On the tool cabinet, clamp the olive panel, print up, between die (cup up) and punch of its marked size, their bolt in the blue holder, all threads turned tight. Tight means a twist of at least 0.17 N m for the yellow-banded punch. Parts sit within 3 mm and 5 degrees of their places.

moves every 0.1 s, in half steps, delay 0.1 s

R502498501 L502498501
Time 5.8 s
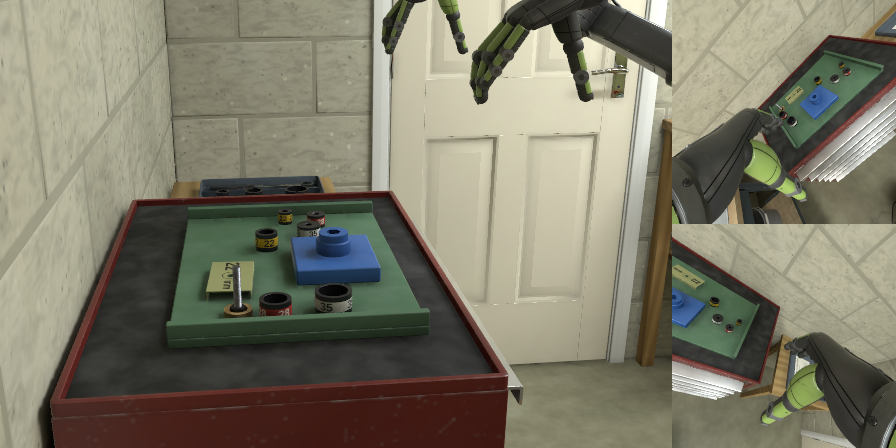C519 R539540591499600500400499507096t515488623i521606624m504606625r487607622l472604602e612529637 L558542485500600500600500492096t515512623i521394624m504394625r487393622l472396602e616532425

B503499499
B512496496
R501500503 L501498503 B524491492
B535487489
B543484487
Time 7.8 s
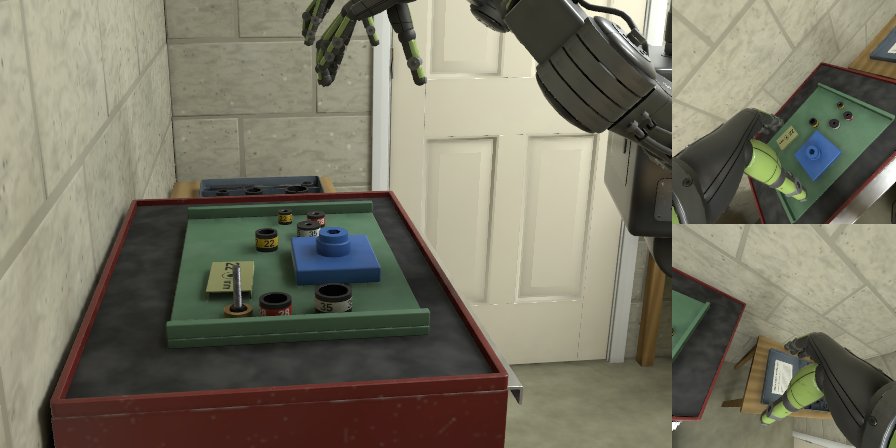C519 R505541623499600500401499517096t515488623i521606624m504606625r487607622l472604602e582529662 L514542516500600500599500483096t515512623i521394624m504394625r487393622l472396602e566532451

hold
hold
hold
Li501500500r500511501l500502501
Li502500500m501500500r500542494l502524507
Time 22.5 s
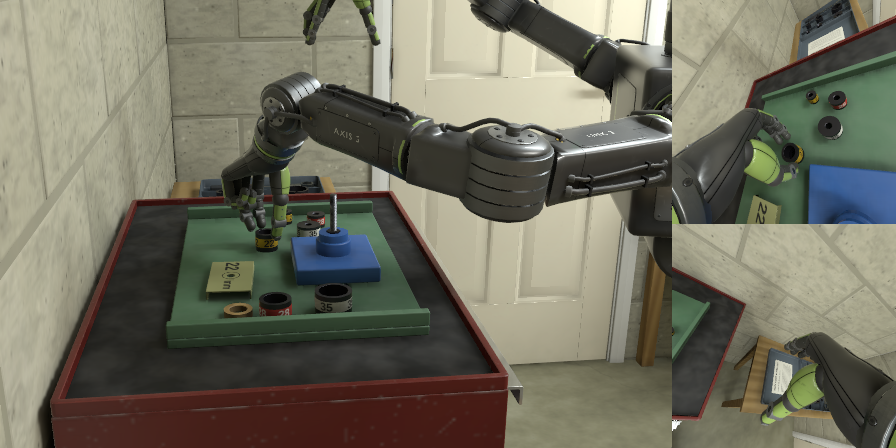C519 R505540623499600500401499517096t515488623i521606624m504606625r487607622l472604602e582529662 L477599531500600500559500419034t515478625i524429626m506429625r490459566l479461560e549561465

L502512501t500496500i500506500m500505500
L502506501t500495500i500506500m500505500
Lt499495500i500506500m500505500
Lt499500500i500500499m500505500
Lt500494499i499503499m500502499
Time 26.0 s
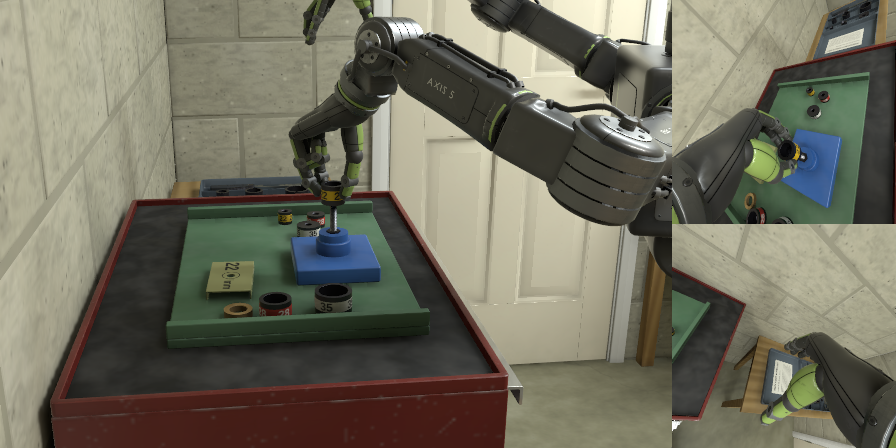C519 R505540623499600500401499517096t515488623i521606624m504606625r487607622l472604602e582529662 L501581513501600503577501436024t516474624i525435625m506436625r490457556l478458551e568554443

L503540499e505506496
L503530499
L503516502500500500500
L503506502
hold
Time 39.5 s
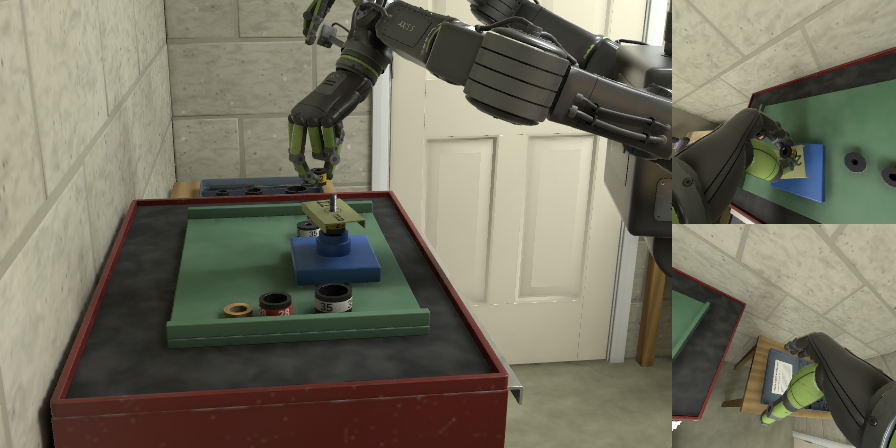C519 R505540623499600500401499517096t515488623i521606624m504606625r487607622l472604602e582529662 L497575520500600500577500564013t515470624i524442626m506442626r490458556l478458551e551535470

L520496451498484499500e522486474
L510504473
L503502492498498499500
hold
hold
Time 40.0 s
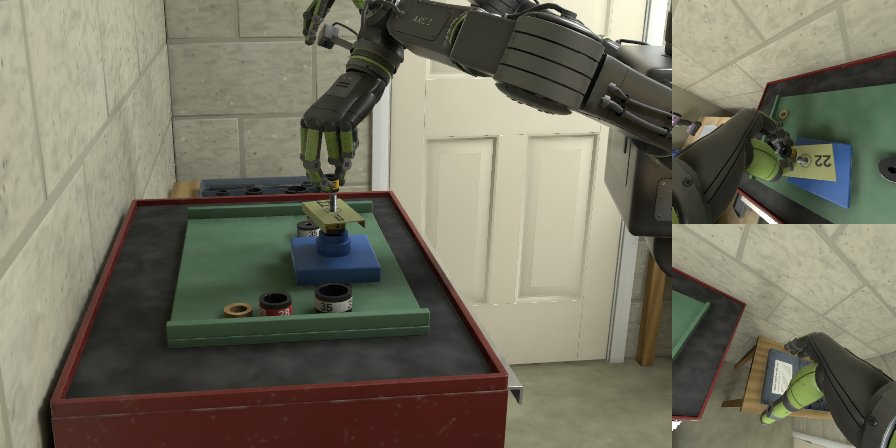C519 R505540623499600500401499517096t515488623i521606624m504606625r487607622l472604602e582529662 L500575510500600500570500571013t515470624i524442626m506442626r490458556l478458551e557530462

L504496501
hold
hold
L503496502
hold
L504496501
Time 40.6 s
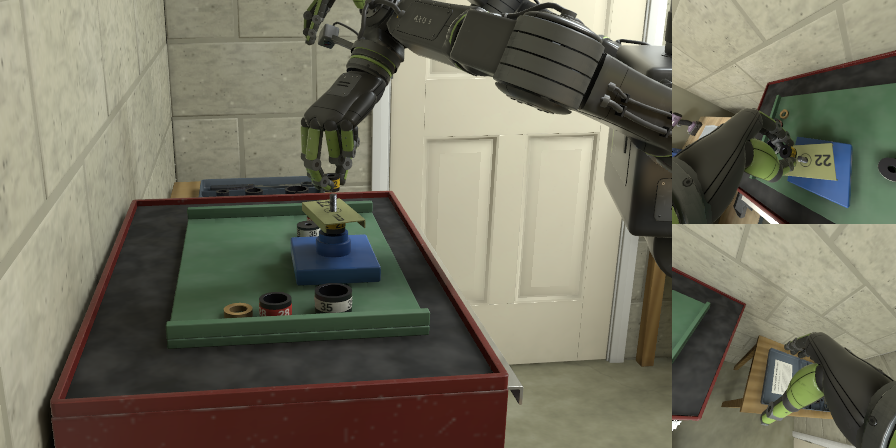C519 R505540623499600500401499517096t515488623i521606624m504606625r487607622l472604602e582529662 L500575510500600500570500571013t515470624i524442626m506442626r490458556l478458551e557530462

hold
L503496499
hold
L502500504
L503502509
L504502512499500502500
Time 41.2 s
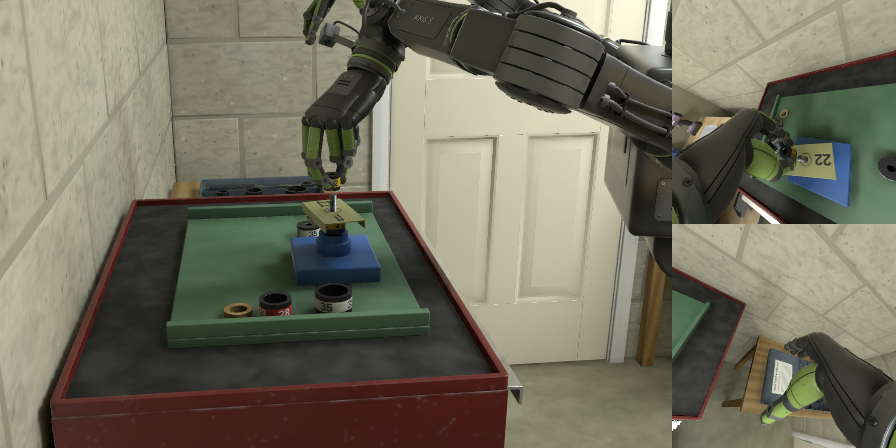C519 R505540623499600500401499517096t515488623i521606624m504606625r487607622l472604602e582529662 L500574511500600500570500571013t515470624i524442626m506442626r490458556l478458551e557530463

L504502512
L505504511
L503504507
L502506501
L503508499
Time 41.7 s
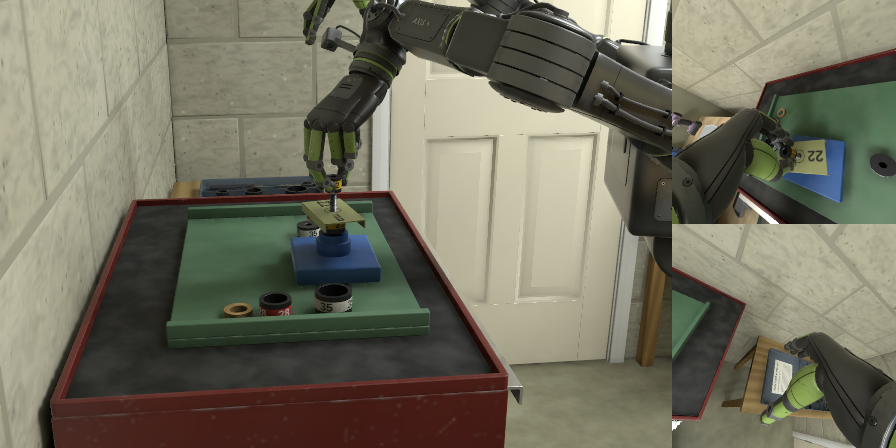C519 R505540624499600500401499517096t515488623i521606624m504606625r487607622l472604602e582529662 L501576514499600499570501571013t515470624i524442626m506442626r490458556l478458551e556531464

L503510499
L503510499
L503510499
L502508501t502483495i498510496r500499500
L502508501
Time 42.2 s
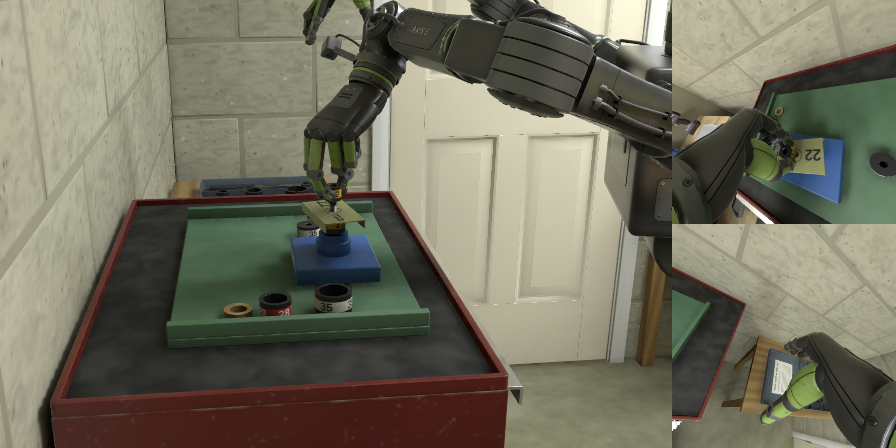C519 R505540623499600500401499517096t515488623i521606624m504606625r487607622l472604602e582529662 L501579513499600499570501571013t515470624i524442626m506442626r490458556l478458551e555532464

L503508499
L503510499
hold
hold
L502498501
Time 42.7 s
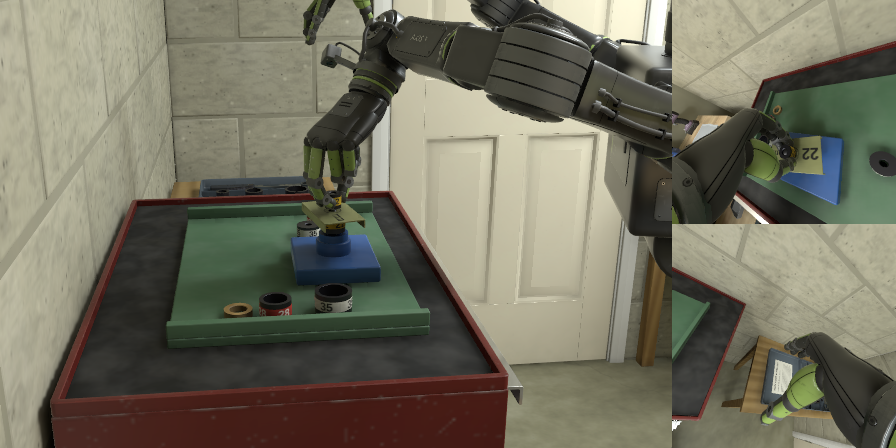C519 R505540623499600500401499517096t515488623i521606624m504606625r487607622l472604602e582529662 L501582513499600499570501571013t515471624i524442626m506442625r490457556l478458551e555533464

hold
hold
L503498499
hold
hold
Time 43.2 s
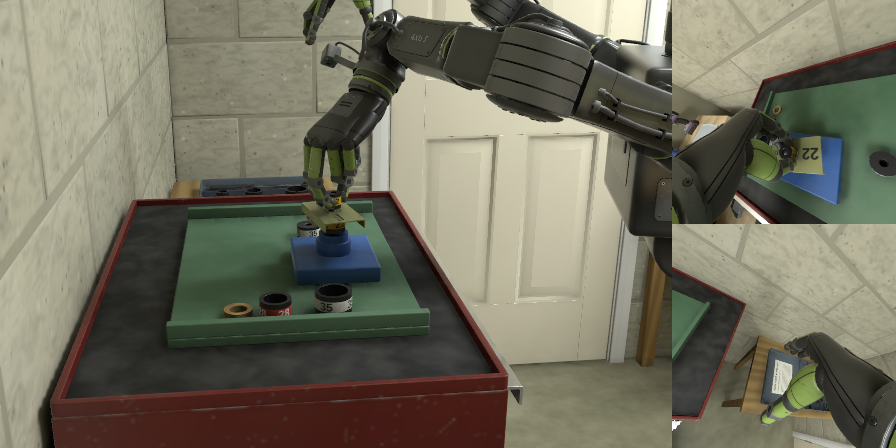C519 R505540623499600500401499517096t515488623i521606624m504606625r487607622l472604602e582529662 L501582513500600499570501571013t515471624i524442626m506442625r490457556l478458551e555533464

hold
L502498501499522502500t502478493i498512495m500510495
L500498500499548502500t502477493
L503500499500576500500i498513495
L503500499501598498500e546530430
L503500499501606498500
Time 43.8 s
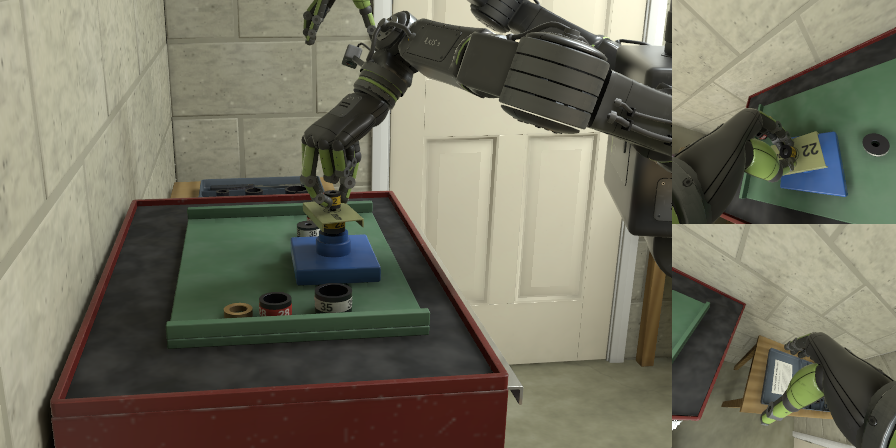C519 R505540624499600500401499517096t515488623i521606624m504606625r487607622l472604602e582529662 L501582514499600499590501544013t515471625i524443625m507442625r490457556l478458551e559536456

L502500501500604500500
L502498501500600500500
L502498501500596500500e521524476
L502498501500592500500
L503498499501590498500
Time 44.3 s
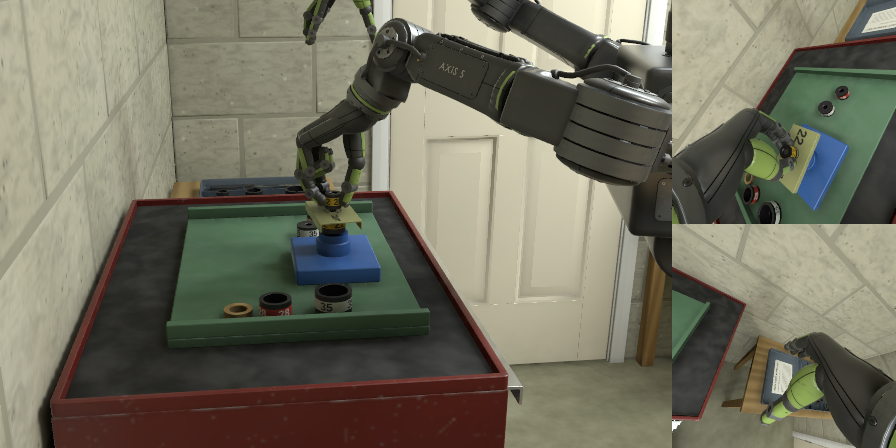C519 R505540623499600500401499517096t515488623i521606624m504606625r487607622l472604602e582529662 L501582514499600498588500452013t515470625i525443625m507442625r490457556l478458551e569544443

L503498499501592498500
L503498502500596500500
L503498502500600500500
L504498501501606498500
L504498501499610497500e435502577
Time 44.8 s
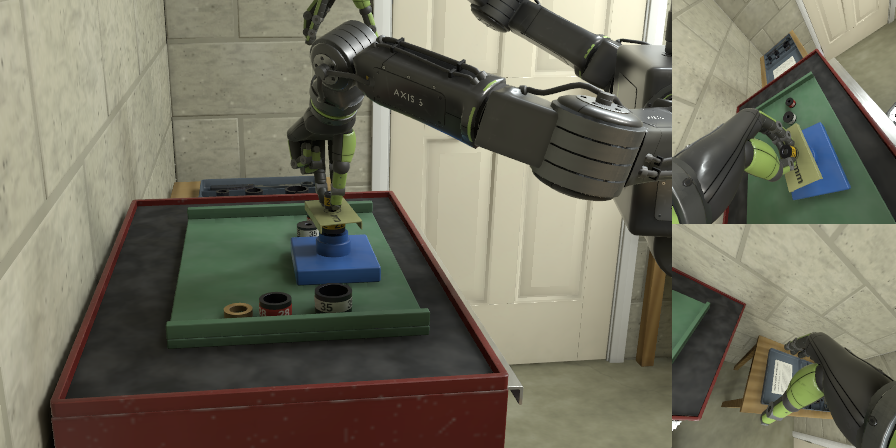C519 R505540623499600500401499517096t515488623i521606624m504606625r487607622l472604602e582529662 L501582514498600499519499402013t516470625i525443626m507442625r490457556l478458551e563549448

L504498501498610499500t503477492i496513495m499511495
L504498501498608499500
L504498501499588497500e455490586
L504498501498562499500
L506498499497548501500e481468550
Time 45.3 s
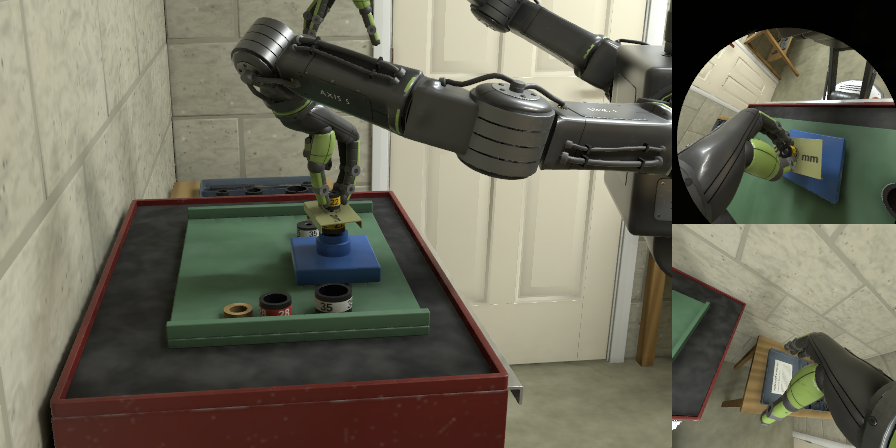C519 R505540624499600500401499517096t515488623i521606624m504606625r487607622l472604602e582529662 L501582514499600500430499428013t517470625i524442626m507442625r490457556l478458551e547548469

L504498498498532499500
hold
hold
L503498499
Lt501480494i498511496m499509496
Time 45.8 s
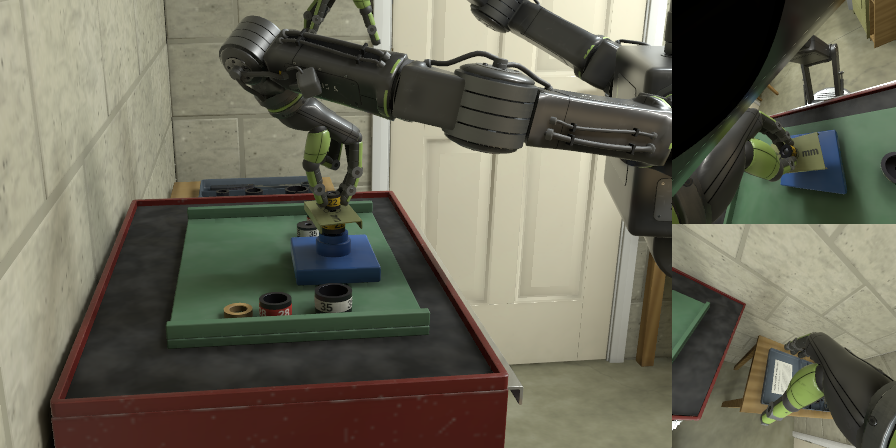C519 R505540624499600500401499517096t515488623i521606624m504606625r487607622l472604602e582529662 L501582514499600500416499446013t517470625i524442626m507442625r490457556l478458551e545544476

Lt500492498i499505499m500504499
L501496498499498502500t500501500i500499500m500499500e499490504
L501496498499482502500t500503500i500497500m500497500e508490488
L501496498500460500500t500504500i500495500m500495500
L502498497500430500500t500505499i500492499m500492499r500500503l500502503
L504498498500406500500t499501499i499494499r500501504l500501503e546502415
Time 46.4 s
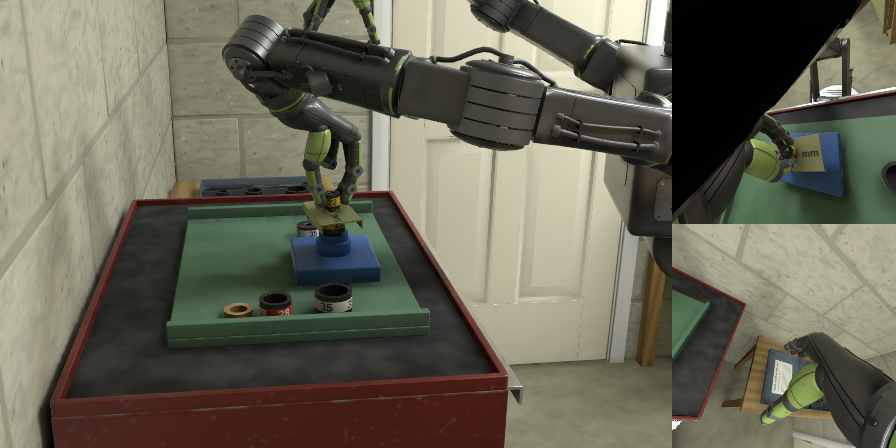C519 R505540624499600500401499517096t515488623i521606624m504606625r487607622l472604602e582529662 L501582514499600499424499435019t516473625i525439626m507439626r490457556l478458551e547543472

L506496499502392501500t499498500m499497500r500502507l501502506
L504496501502390501500t499497500i499500500l501501503
L503496502502392501500r500500503e563494429
L503498502502392501500r500500502l500500502
L503498502502400501500r500500502e554478459
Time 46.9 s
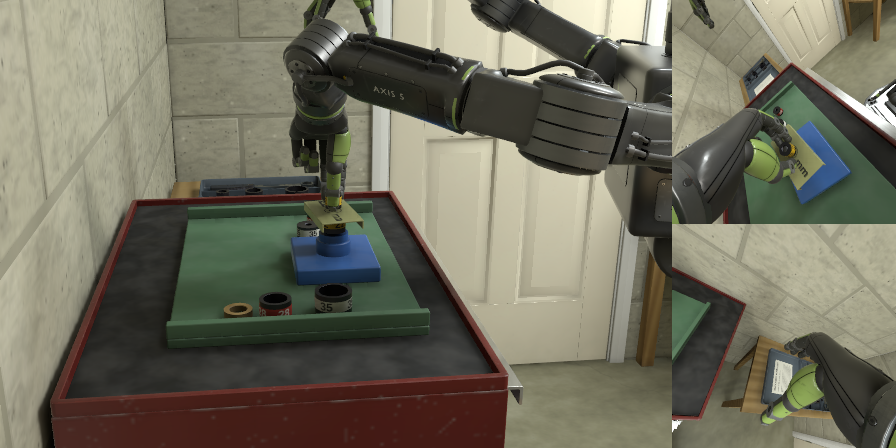C519 R505540623499600500401499517096t515488623i521606624m504606625r487607622l472604602e582529662 L501582513500600498511498401024t515473624i523434625m506433626r490459563l479460556e563543450

L501498503502410501500
L501496503501414503500r500500502l500500502
L503498502502414501500r500501501
L503498502502414501500e502466511
L502498501500410500500l501501501e485470523
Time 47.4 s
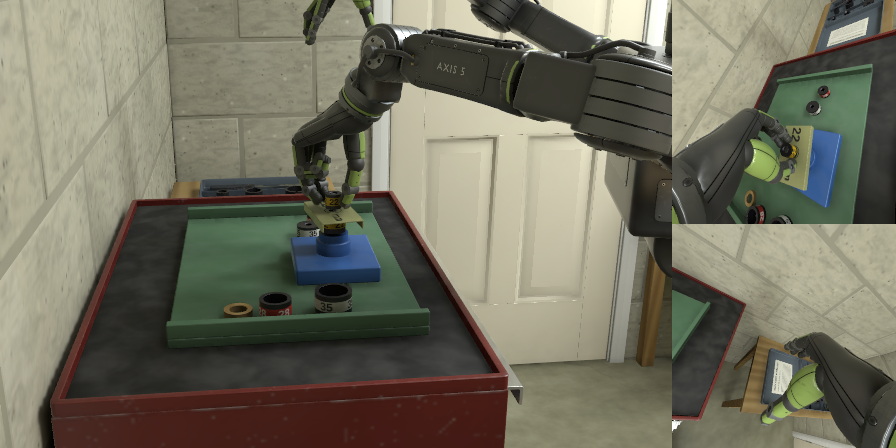C519 R505540623499600500401499517096t515488623i521606624m504606625r487607622l472604602e582529662 L501582513499600499583500444024t515473624i523434625m506433626r490459566l478460559e572537443

L502496501500404500500e466480537
L501496503502398501500
L501498503501392503500
L502498501500390500500e447456587
L503498502500388500500e451456597
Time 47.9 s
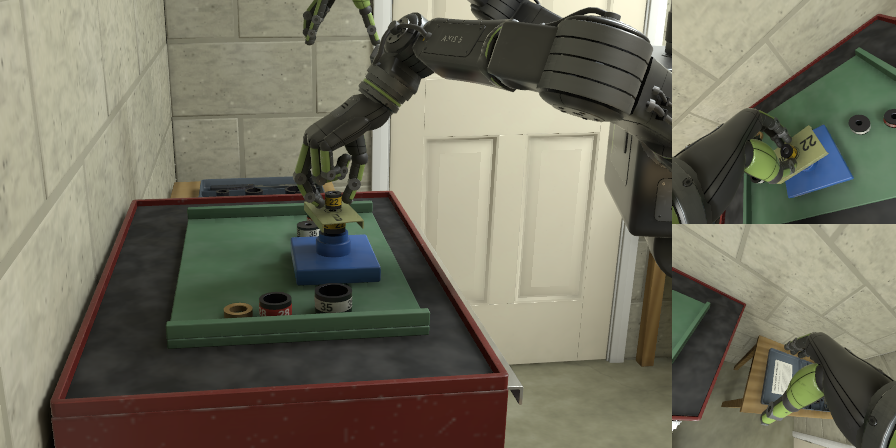C519 R505540623499600500401499517096t515488623i521606624m504606625r487607622l472604602e582529662 L501582513499600500595501531024t515473624i523434625m506433626r490460566l479461560e564529454

L503496502500388500500
L503498502500388500500e456486596
L503500502501390498500e463490593
L503498499501390498500e474488591
L503498499501396498500e478498577
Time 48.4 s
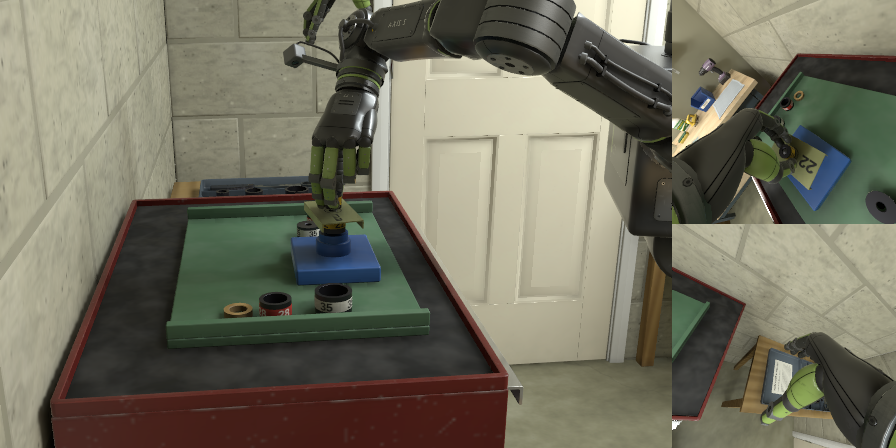C519 R505540624499600500401499517096t515488623i521606624m504606625r487607622l472604602e582529662 L501582514498600499521501598024t515473624i523434625m506433626r490460566l479461560e553522479

L502496501500412500500
L502498501502436501500
L504498498502468501500
L504498498
L503498499500500500500
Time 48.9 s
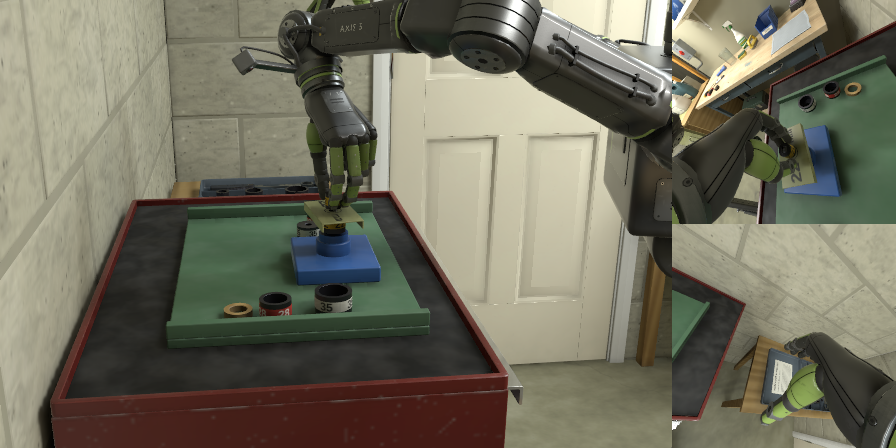C519 R505540624499600500401499517096t515488623i521606624m504606625r487607622l472604602e582529662 L501582514499600499453500588024t515473624i523434625m506433626r490460566l479461560e548524491

hold
hold
hold
hold
L502500497
hold
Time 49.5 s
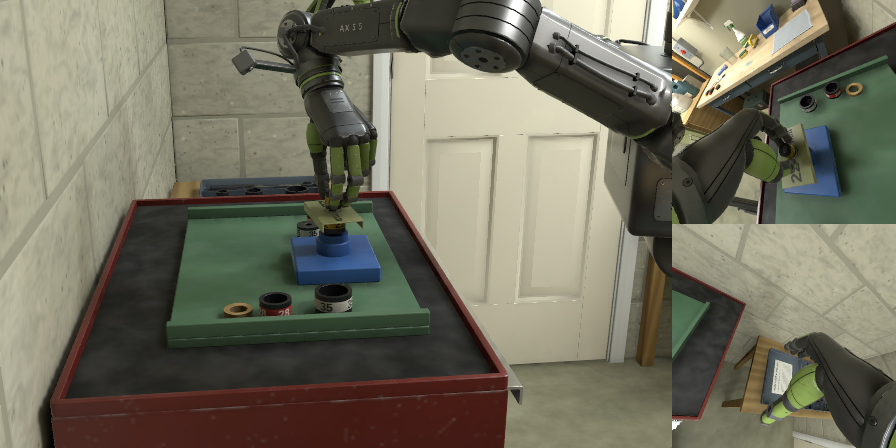C519 R505540624499600500401499517096t515488623i521606624m504606625r487607622l472604602e582529662 L501582514499600499453500588024t515473624i523434625m506433626r490460566l479461560e548523491

L502500497
hold
hold
L504496501t500497500i500503500m500504500
L504496501500504500500t500495500i500505500m500505500e503494507
L504496501500522500500m500505500e506488502
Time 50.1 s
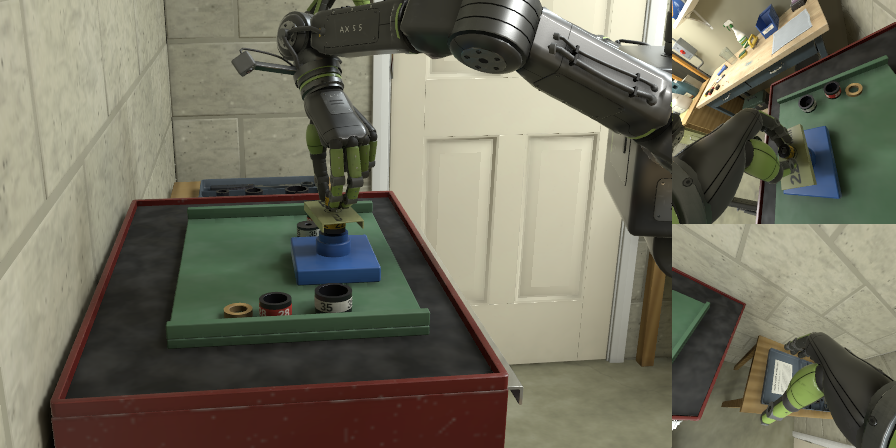C519 R505540624499600500401499517096t515488623i521606624m504606625r487607622l472604602e582529662 L501582513499600499453500588021t515472624i523435625m506435626r490460566l479461560e549523491

L502496501500546500500t499500500i501500500m500501500
L503498499500574500500t500493498i500503499m500504498r500499499l500500499
L503498499499598502500t501485495i499507497m500507496r500500497l500500497
L502496497499608502500t502480493i498509497m500510496e532478437
L502496497498608499500m500509496r500500497l501500497
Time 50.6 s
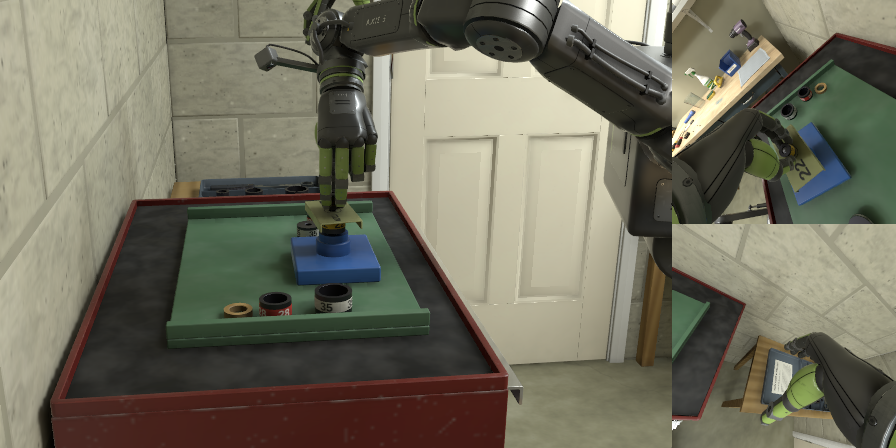C519 R505540624499600500401499517096t515488623i521606624m504606625r487607622l472604602e582529662 L501582514499600499505501600015t516468624i524438625m506438625r490460565l479461559e553519483

L501496498498608499500i499509497r500500497l501499497
L501496498500608500500t500482494e542516411
L501496498500610500500r500500497l500500498
L501496498500610500500r500500497l500500498e545542410
L501496498500606500500
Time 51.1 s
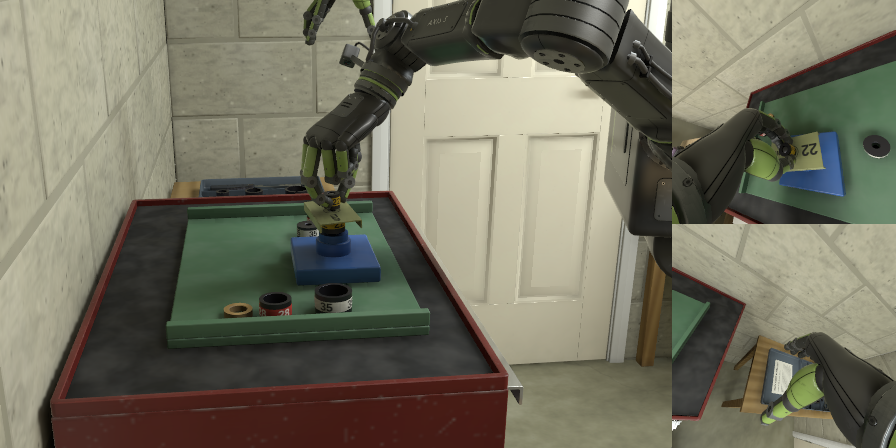C519 R505540623499600500401499517096t515488623i521606624m504606625r487607622l472604602e582529662 L501582514500600499593501536013t517467624i524439625m506439625r491460560l479461554e567523456

L501498498500602500500
L501498498500594500500r499499498l500499498e526546453
L501496498500588500500
L502496501500586500500
L502496501500584500500e486548493
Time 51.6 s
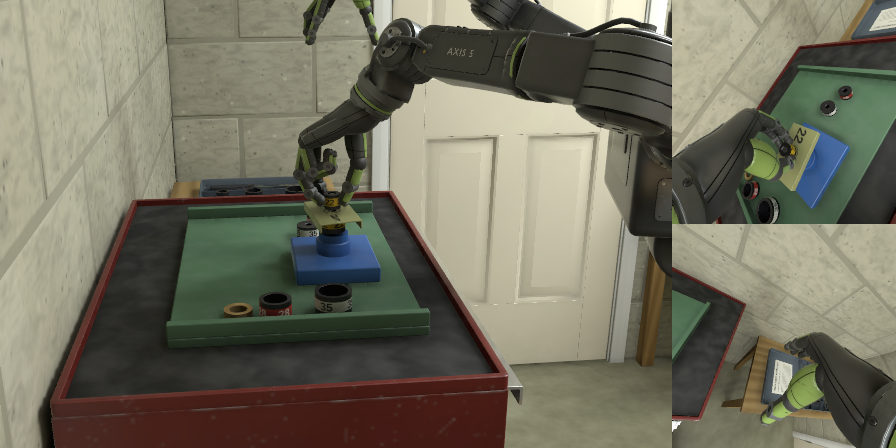C519 R505540623499600500401499517096t515488623i521606624m504606625r487607622l472604602e582529662 L501582513499600499586500449013t517467624i524439625m506439625r490459557l479459552e573536443

L502496501501584498500t499483494r500498499l500499499e472556503
L502496501501592498500e457556517
L502496501500600500500
L502496501500606500500
L503496502498610499500
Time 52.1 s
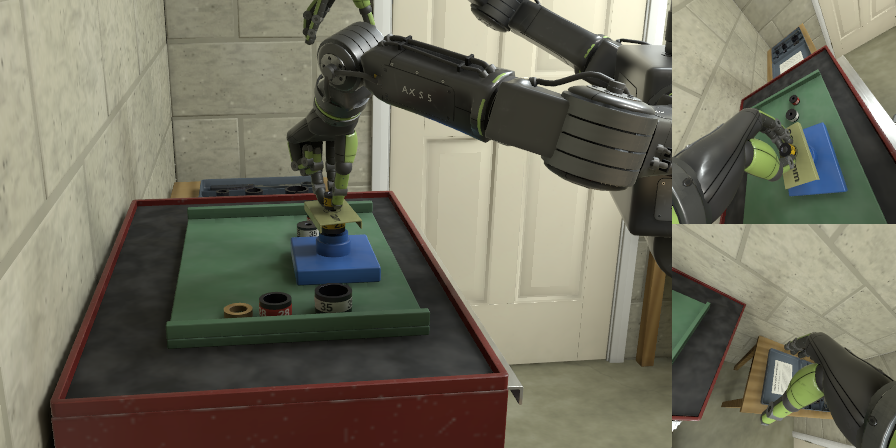C519 R505540623499600500401499517096t515488623i521606624m504606625r487607622l472604602e582529662 L501582513499600499518499402013t516467624i524439625m506439625r490458556l478458551e562547450

L503496502498612499500
L503496502500612500500e435488598
L505496503500602500500
L503496502497586501500e460480589
L504496501497560501500
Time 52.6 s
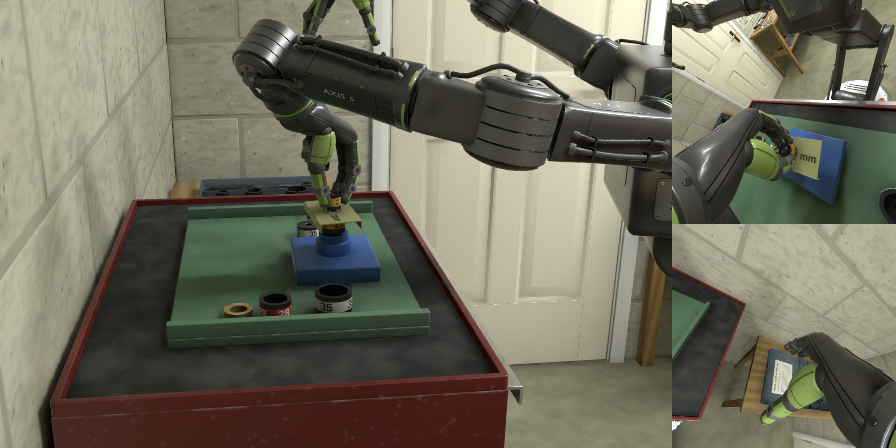C519 R505540623499600500401499517096t515488623i521606624m504606625r487607622l472604602e582529662 L501582513499600501433500426013t516467624i524439625m506439625r490458556l478458551e548546468

L504496501497528501500e490484534
hold
hold
L503496499
Lt500491498i499504499m500504499
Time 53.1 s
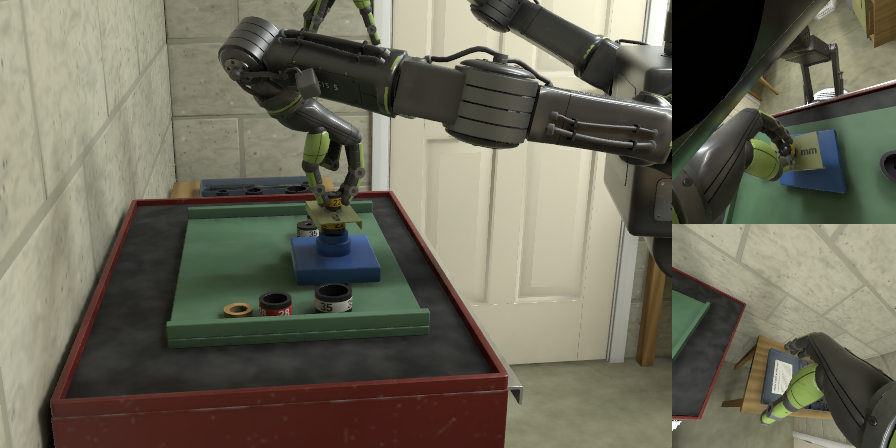C519 R505540623499600500401499517096t515488623i521606624m504606625r487607622l472604602e582529662 L501582513499600500415499447013t516467624i524439625m506439625r490458556l478458551e546543476

Lt501500500i500501500m500501500
L503498499499488502500t500502500i500498500m500498500
L503498499500466500500t500503500i500497500m500497500
L504498498500440500500
L504498498500412500500e543500420
L503496499500394500500
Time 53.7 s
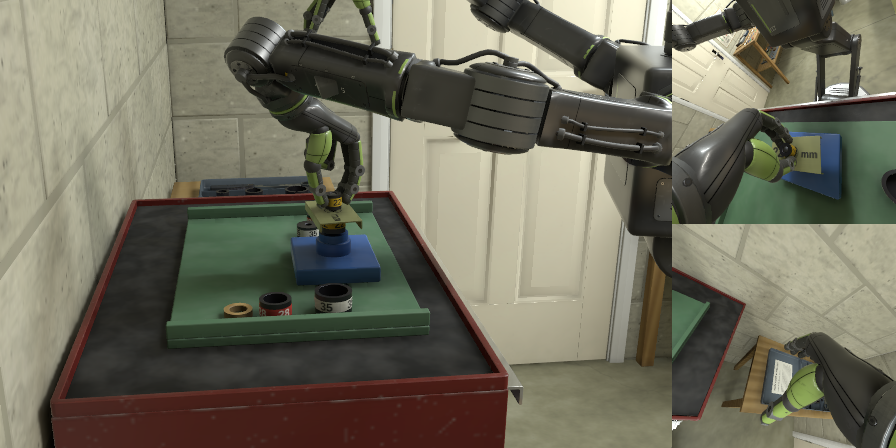C519 R505540624499600500401499517096t515488623i521606624m504606625r487607622l472604602e582529662 L501582513499600499431498427019t516470624i524436625m506436625r490458556l478458551e548544469

L503496499502390501500m500499500r500500501l500500501
L503498499502390501500r500501502l500502502e565496423
L503498502502392501500
L503498502502398501500r500501502l500500501e557480454
L503498502502406501500l501500501
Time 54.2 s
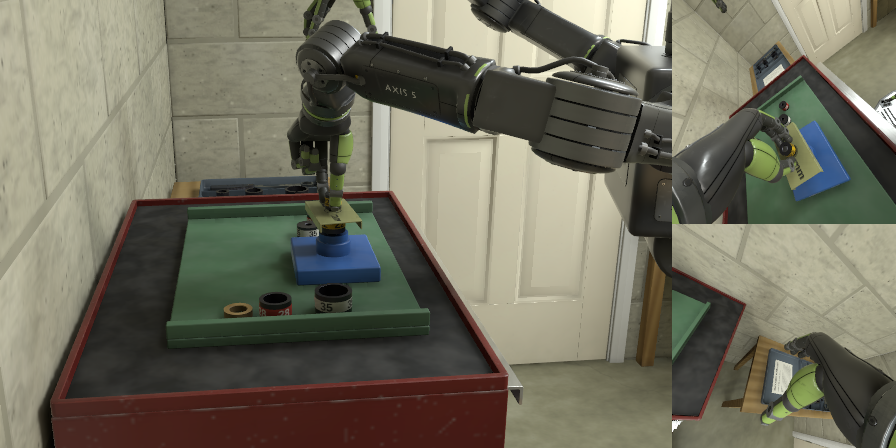C519 R505540623499600500401499517096t515488623i521606624m504606625r487607622l472604602e582529662 L501582513499600498525499403021t516471624i524435625m506435625r490459558l478460552e565542447

L503498502502412501500r500500502l501500502
L501498503502414501500t499501500r500500502
L501496503500414500500i499499500r500502503l501501502e503466509
L502496501500412500500r500502503l501501503
L502498501499406502500r500501503e472480532
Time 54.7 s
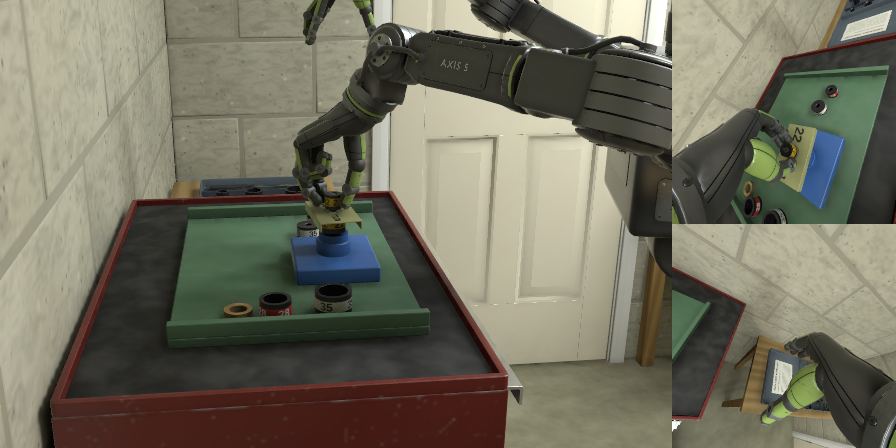C519 R505540623499600500401499517096t515488623i521606624m504606625r487607622l472604602e582529662 L501582513500600499589500454022t515472624i524435625m506435625r490459561l479460555e572536444

L503498502499400502500t500501500m500499500r500500502l500500502
L502498504502394501500r500500502l500500502
L501496503502390501500r500500502
L502498501500390500500l500500502e450458594
L503498502500390500500r500499501e456460600
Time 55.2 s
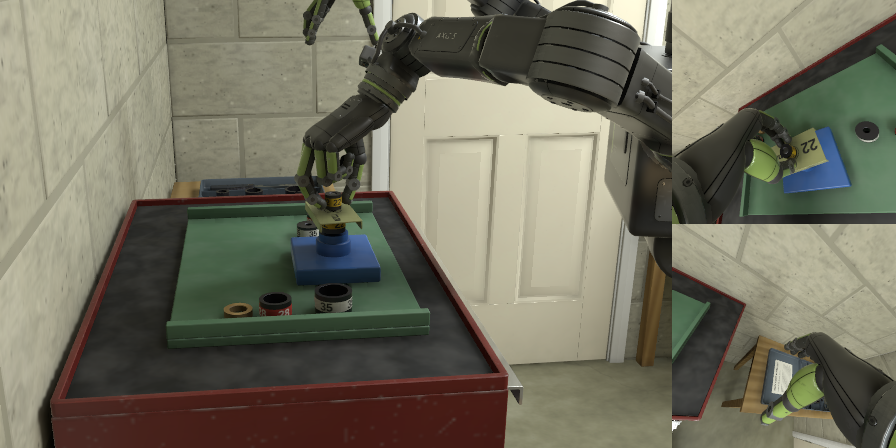C519 R505540623499600500401499517096t515488623i521606624m504606625r487607622l472604602e582529662 L501582513499600500589501545024t515473624i523434625m506434625r490461564l479461558e562528458

L503498502500388500500
L503498502501388498500e459494591
L504500501501390498500e467494586
L503498499500394500500r500500501e476494580
L502498501500406500500
